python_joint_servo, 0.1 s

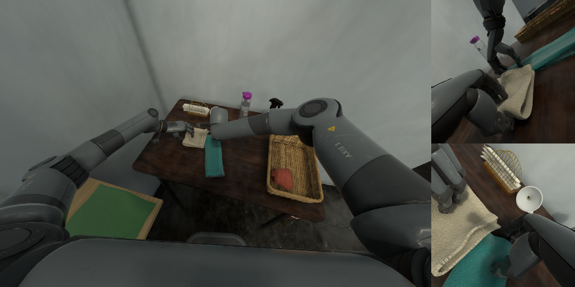R joints 82 20 -110 70 63 -45 85, 642 31 735, -17 -1 -98, 98 4 -18, 43, tips 17 19 124, 26 78 124, 6 78 125, -15 75 121. L joints 38 49 -46 72 117 -45 -70, 631 189 738, 13 -30 -94, -41 85 -33, 37, tips 17 -22 123, 26 -74 124, 6 -76 124, -15 -74 121. Torso joints 610. Base. Head 3 53. Camera 123 4 1357, 61 3 -80, 5 -100 0
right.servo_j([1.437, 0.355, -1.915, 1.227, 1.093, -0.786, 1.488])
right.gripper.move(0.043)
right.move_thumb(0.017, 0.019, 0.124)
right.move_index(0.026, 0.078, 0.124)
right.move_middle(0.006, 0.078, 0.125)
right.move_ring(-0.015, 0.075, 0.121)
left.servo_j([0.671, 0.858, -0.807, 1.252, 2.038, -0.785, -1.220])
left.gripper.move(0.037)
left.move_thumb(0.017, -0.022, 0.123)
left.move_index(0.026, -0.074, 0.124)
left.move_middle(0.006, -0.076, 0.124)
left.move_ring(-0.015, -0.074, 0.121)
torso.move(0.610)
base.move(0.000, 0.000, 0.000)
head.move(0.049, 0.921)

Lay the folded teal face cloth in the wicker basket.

right.servo_j([1.433, 0.354, -1.912, 1.230, 1.120, -0.793, 1.467])
right.gripper.move(0.026)
right.move_thumb(0.018, 0.030, 0.122)
right.move_index(0.025, 0.069, 0.123)
right.move_middle(0.006, 0.073, 0.123)
right.move_ring(-0.015, 0.071, 0.121)
left.servo_j([0.659, 0.837, -0.782, 1.226, 2.059, -0.794, -1.263])
left.gripper.move(0.022)
left.move_thumb(0.018, -0.032, 0.121)
left.move_index(0.026, -0.068, 0.123)
left.move_middle(0.006, -0.071, 0.124)
left.move_ring(-0.015, -0.070, 0.121)
